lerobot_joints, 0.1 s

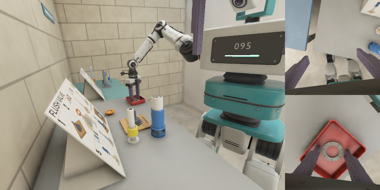R joints 37 126 -85 108 -68 45 -129, 138 -616 17, 0 0 -100, -97 -23 0, 64. L joints 139 12 -110 73 137 -98 55, 437 49 371, 0 0 -100, 0 -100 0, 128. Torso joints 324. Camera 741 125 383, -64 -70 -33, -72 69 -6
{"right_j1.pos": 36.5, "right_j2.pos": 126.0, "right_j3.pos": -84.8, "right_j4.pos": 107.7, "right_j5.pos": -67.6, "right_j6.pos": 45.1, "right_j7.pos": -129.3, "right_grip.pos": 50, "left_j1.pos": 138.6, "left_j2.pos": 11.5, "left_j3.pos": -110.4, "left_j4.pos": 72.5, "left_j5.pos": 137.3, "left_j6.pos": -97.7, "left_j7.pos": 55.4, "left_grip.pos": 100, "t1.pos": 323.9}

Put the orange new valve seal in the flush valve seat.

{"right_j1.pos": 36.8, "right_j2.pos": 129.0, "right_j3.pos": -82.0, "right_j4.pos": 108.7, "right_j5.pos": -65.8, "right_j6.pos": 48.4, "right_j7.pos": -129.3, "right_grip.pos": 50, "left_j1.pos": 138.6, "left_j2.pos": 11.6, "left_j3.pos": -110.4, "left_j4.pos": 72.6, "left_j5.pos": 137.3, "left_j6.pos": -97.7, "left_j7.pos": 55.4, "left_grip.pos": 100, "t1.pos": 324.0}
